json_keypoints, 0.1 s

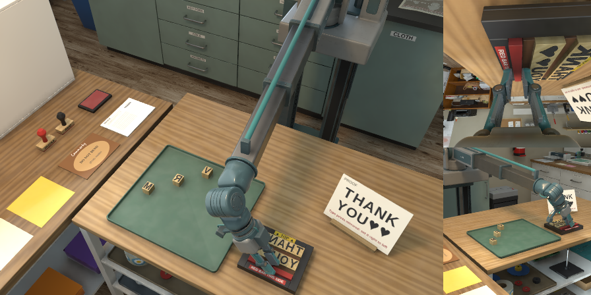R 1004 213 44, 0 57 -82, -100 0 0, 17. Camera 1484 329 997, -60 -32 -73, -47 88 0
{"arm": {"points": [1003.7, 144.8, 142.2, 1022.2, 213.4, 43.7, 985.1, 213.4, 43.7]}}

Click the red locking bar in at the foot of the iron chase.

{"arm": {"points": [1003.9, 145.0, 146.7, 1027.6, 213.5, 48.1, 979.8, 213.4, 48.1]}}
